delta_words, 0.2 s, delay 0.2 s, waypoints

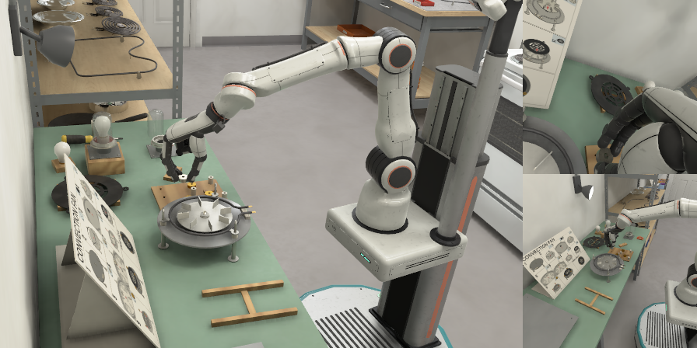R -148 781 1384, 0 100 1, -97 0 24, 17, tips 21 47 176, 34 86 178, 9 86 178, -14 61 80, -31 59 72. Base. Camera 919, 4 48 88, 100 -8 0

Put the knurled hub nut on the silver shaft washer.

R right 26 up 3 near 42 ccw 24 close 14t501511497i499495499m500494498r500500500l501499501 B500500500
